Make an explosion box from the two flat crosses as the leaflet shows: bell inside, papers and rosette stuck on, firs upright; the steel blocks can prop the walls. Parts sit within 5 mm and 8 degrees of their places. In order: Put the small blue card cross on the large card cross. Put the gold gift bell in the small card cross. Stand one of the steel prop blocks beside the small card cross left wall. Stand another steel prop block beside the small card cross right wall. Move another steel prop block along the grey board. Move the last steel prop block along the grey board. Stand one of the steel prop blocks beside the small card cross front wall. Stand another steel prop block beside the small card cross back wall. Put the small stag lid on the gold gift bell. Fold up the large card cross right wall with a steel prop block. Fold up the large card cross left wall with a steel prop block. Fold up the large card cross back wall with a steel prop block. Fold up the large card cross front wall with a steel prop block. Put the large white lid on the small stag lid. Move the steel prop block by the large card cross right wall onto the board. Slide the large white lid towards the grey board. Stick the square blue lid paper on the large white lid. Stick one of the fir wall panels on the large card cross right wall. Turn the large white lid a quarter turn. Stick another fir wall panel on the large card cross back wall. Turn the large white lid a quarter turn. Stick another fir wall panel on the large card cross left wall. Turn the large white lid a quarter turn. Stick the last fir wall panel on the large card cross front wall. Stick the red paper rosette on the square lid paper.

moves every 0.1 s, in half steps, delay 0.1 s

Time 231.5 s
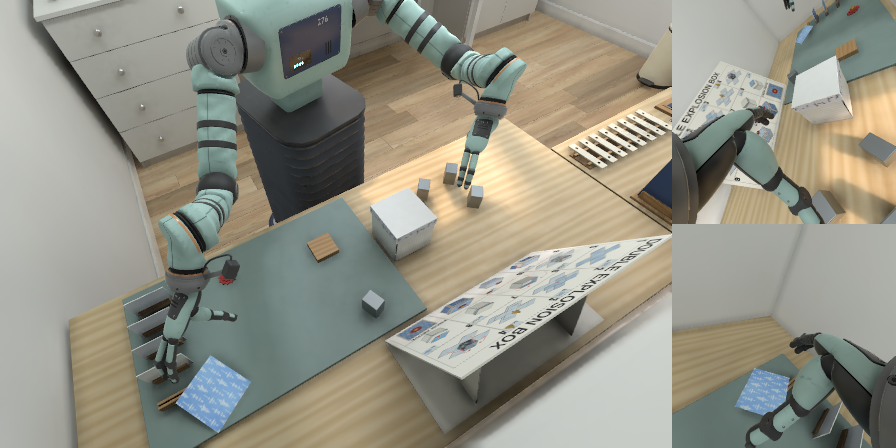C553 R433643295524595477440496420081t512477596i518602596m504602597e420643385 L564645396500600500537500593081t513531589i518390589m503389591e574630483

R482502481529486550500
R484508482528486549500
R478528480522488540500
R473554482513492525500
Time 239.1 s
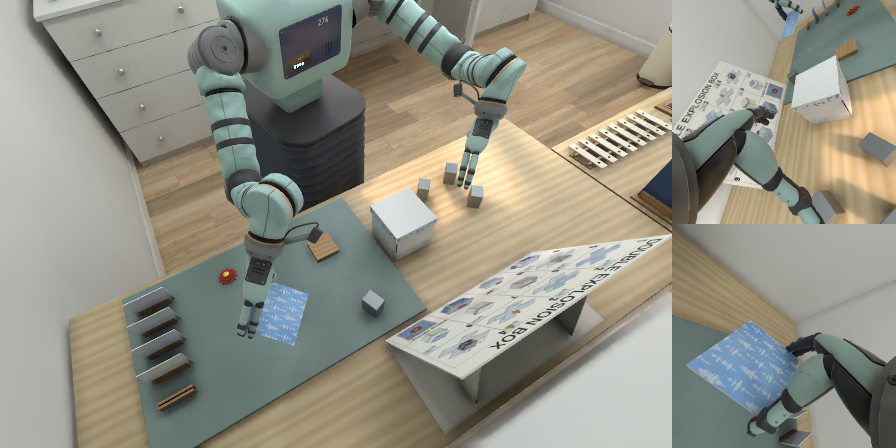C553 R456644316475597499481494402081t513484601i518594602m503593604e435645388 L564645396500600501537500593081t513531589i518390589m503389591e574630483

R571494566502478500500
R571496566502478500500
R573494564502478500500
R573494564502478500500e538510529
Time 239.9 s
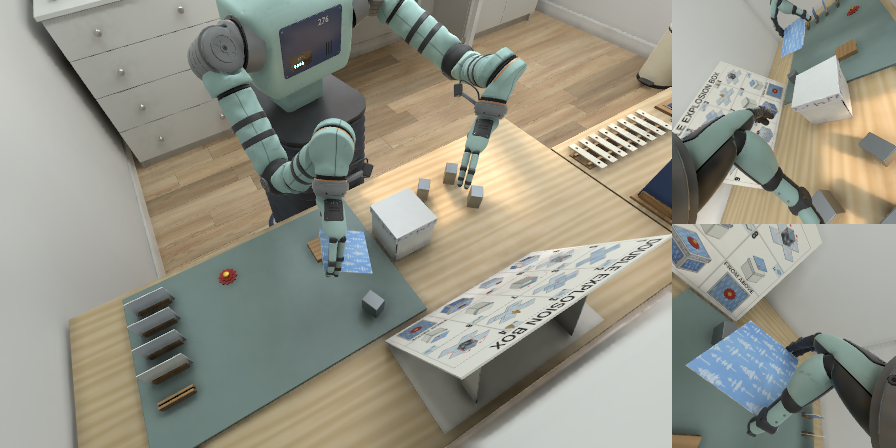C553 R488643344477597492515496401081t513484601i518594602m503593604e453652403 L564644396500600500537500593081t513531589i518390589m503389591e574630483

R570494563502478500500
R570494563502478500500e531496526
R570494563500478498500e528496523
R568494563500478498500e523494516
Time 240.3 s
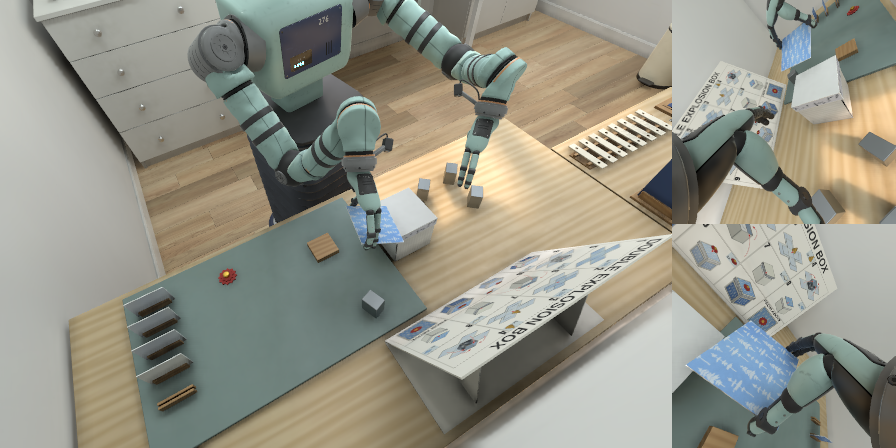C553 R504642357478597488531496405081t513484601i518594602m503593604e460652410 L564645396500600500537500593081t513531589i518390589m503389591e574630483

R568494563502478500500e516488500
R563494558502480500500e516486493
R547494544502484499500e512488494
R530496530502490499500e509492496
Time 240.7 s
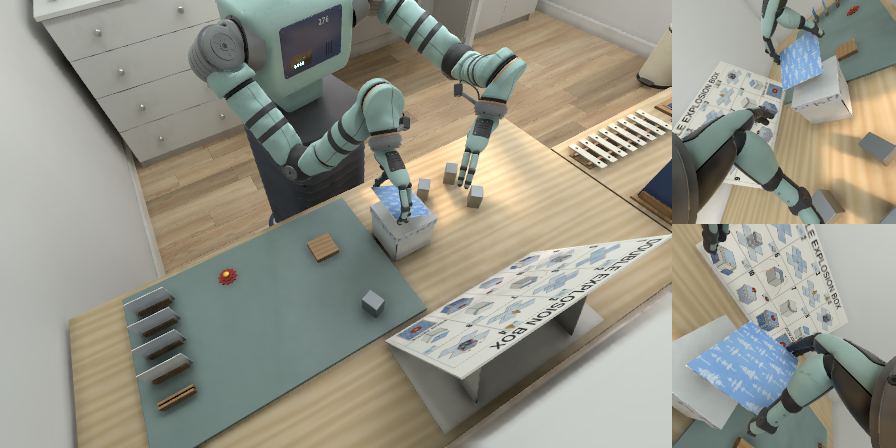C553 R518641370479597485546496411081t513484601i518594602m503593604e465650412 L564645396500600500537500593081t513531589i518390589m503389591e574630483

R515496516500494498500
hold
hold
hold
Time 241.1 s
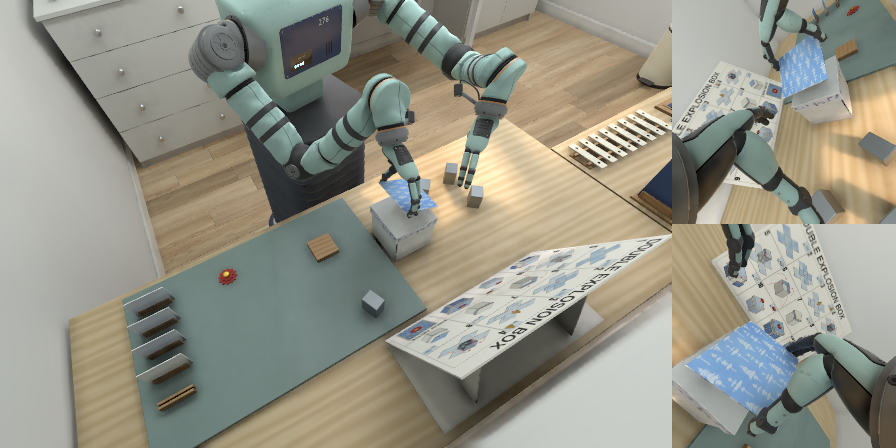C553 R522641372481597485549496413081t513484601i518594602m503593604e466649412 L564645396500600500537500593081t513531589i518390589m503389591e574630483

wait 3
R496498501
R494498501
hold
hold
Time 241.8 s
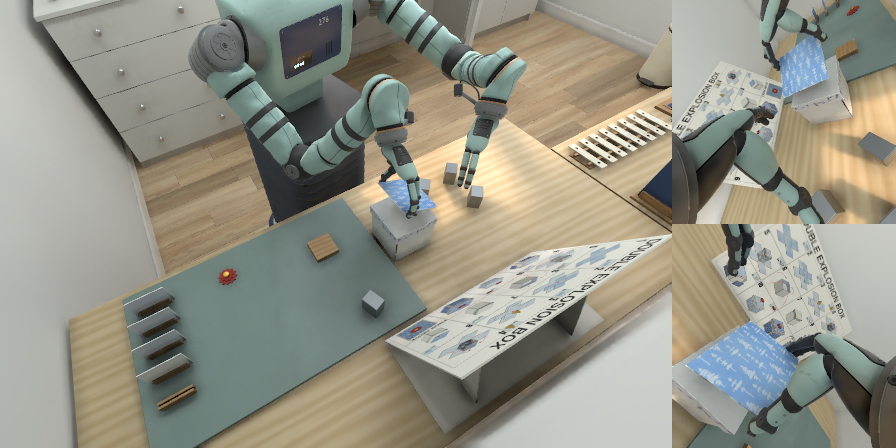C553 R521641372481597485549496413081t513484601i518594602m503593604e466649412 L564645396500600500537500593081t513531589i518390589m503389591e574630483

hold
R496508499503502497500
R494522499504502493500
R494530499504502491500
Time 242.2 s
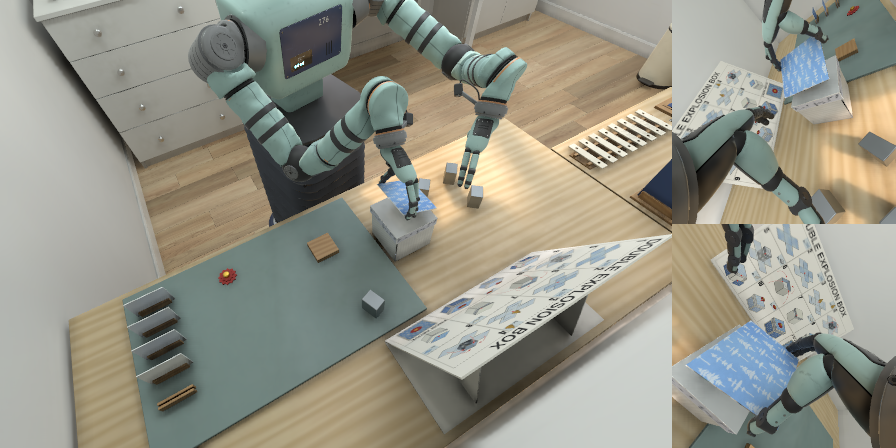C553 R521643372482598486548497412081t513484601i518594602m503593604e465650412 L564645396500600500537500593081t513531589i518390589m503389591e574630483

R492532498504502491500
R494524499504500493500
R496518499504500493500
R496514499504500491500
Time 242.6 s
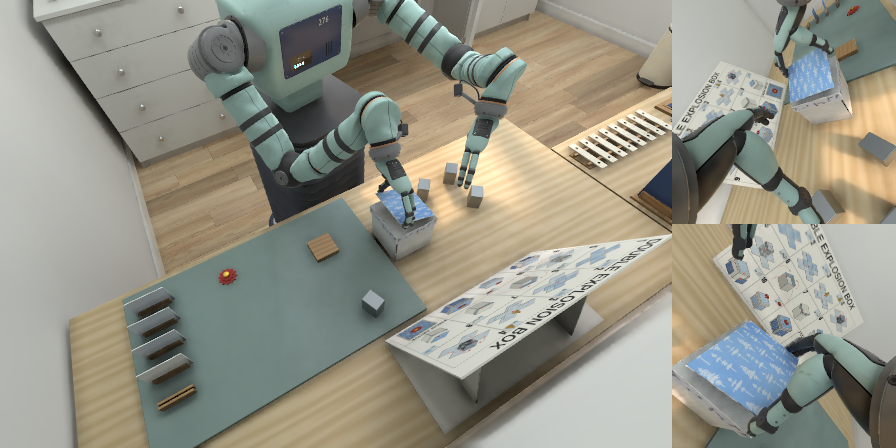C553 R521650372488599489547496412081t513484601i518594602m503593604e459653410 L564645396500600500537500593081t513531589i518390589m503389591e574630483

R494512501504500491500
R494510501507500489500e475502484
R494510499507500487500e472500479
R494508499507500487500e472500479
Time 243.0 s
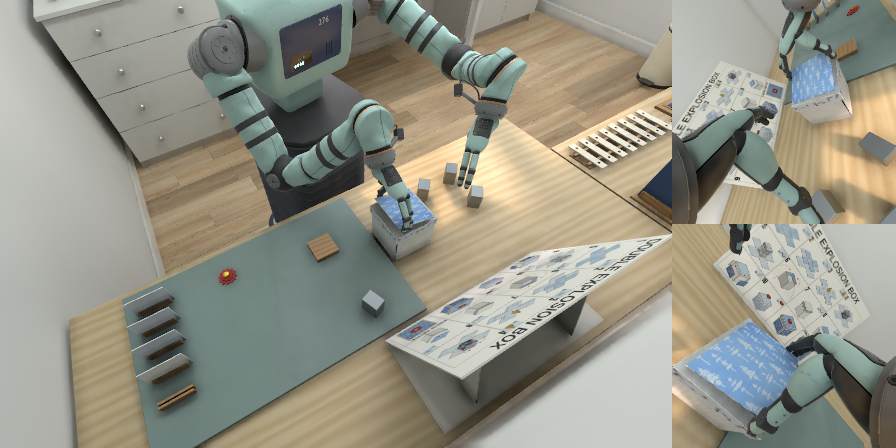C553 R520653372496600493547496412081t513484601i518594602m503593604e454655409 L564644396500600500537500593081t513531589i518390589m503389591e574630483

R496506499507500489500t499505501i500497501m501498500e476500480
R498502500504500493500t500502500i500499500m500499500
R498500501t500499500i500501500m500501500e489494485
Rt500497499i500501500m500501500e493494486
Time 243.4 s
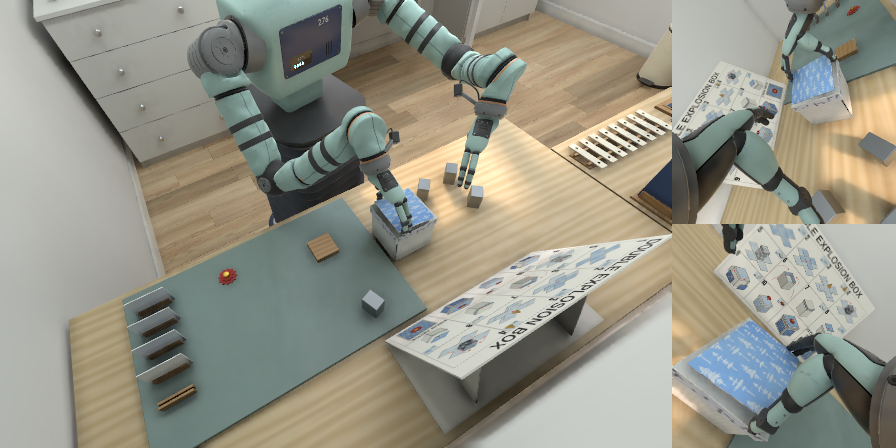C553 R520655371503600497547496412081t513485601i518595601m504594603e449655405 L564645396500600500537500593081t513531589i518390589m503389591e574630483

Rt500497499i500501499m500502499
Rt500497498i500502498m500502498
Rt500496497i500505496m500506496
Rt502494496i500507495m500507495
